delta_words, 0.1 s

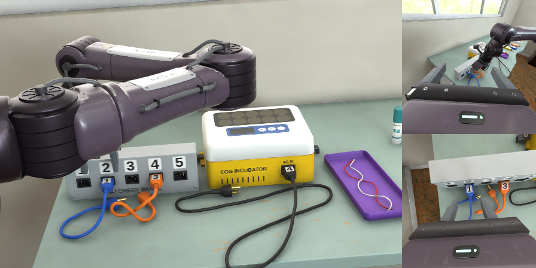R -249 572 1083, -2 92 39, 100 0 5, 54. L -460 342 959, 71 27 65, 68 -1 -74, 110. Camera 686, -3 42 90, 100 6 0

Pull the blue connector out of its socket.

R right 1 down 20 away 12 L right 0
